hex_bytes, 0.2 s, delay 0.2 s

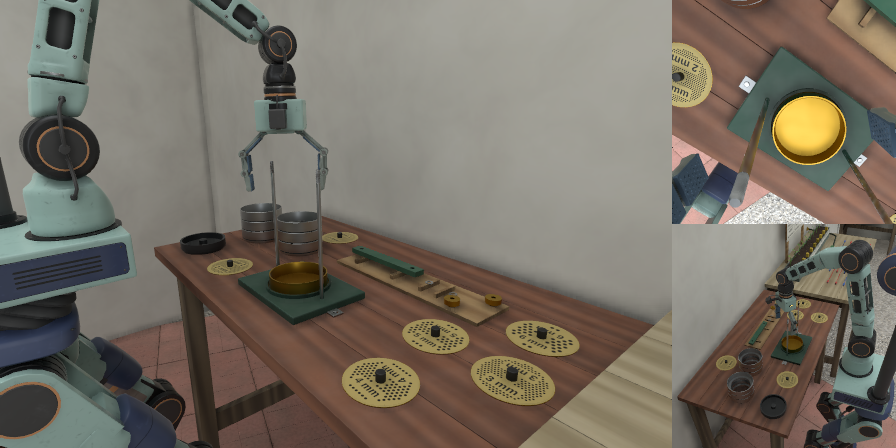R -109 168 866, 1 100 0, 100 -1 -5, 137. Base. Camera 373, -1 27 96, 100 2 0

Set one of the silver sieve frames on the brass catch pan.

A3D71481080080080000F800800800
